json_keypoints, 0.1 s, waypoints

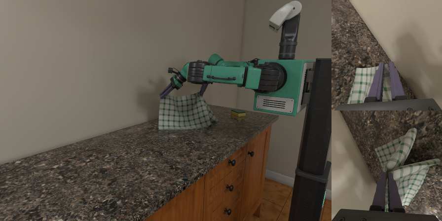R 534 -110 197, 47 -14 -87, -73 49 -47, 5. L 665 113 195, 66 30 -69, 72 -49 48, 12. Camera -171 1014 405, 65 -72 -24, -75 -67 0
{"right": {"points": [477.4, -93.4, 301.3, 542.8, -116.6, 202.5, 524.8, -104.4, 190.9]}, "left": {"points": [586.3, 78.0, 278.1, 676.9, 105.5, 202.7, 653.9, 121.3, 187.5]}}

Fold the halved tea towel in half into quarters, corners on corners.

{"right": {"points": [514.0, -128.4, 310.2, 598.9, -134.6, 224.6, 579.0, -130.1, 208.5]}, "left": {"points": [563.9, 90.5, 290.7, 648.7, 142.4, 222.2, 628.6, 147.2, 206.0]}}
